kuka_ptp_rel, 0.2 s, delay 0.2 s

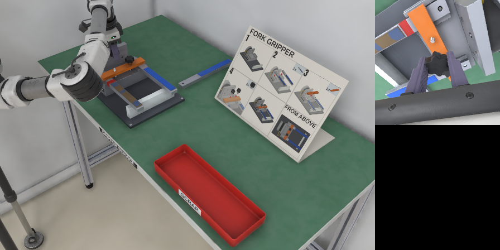R joints 44 106 -72 111 -72 96 -112, 673 120 146, 9 4 -99, -5 100 3, 31. Torso joints 592. Base. Camera 438 -1140 949, 28 68 -68, 92 -38 0

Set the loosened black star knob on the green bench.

PTP_REL {A1 -2.22, A2 0.40, A3 -1.75, A4 -2.84, A5 -3.80, A6 -3.48, A7 14.78}
GRIP(20.8)
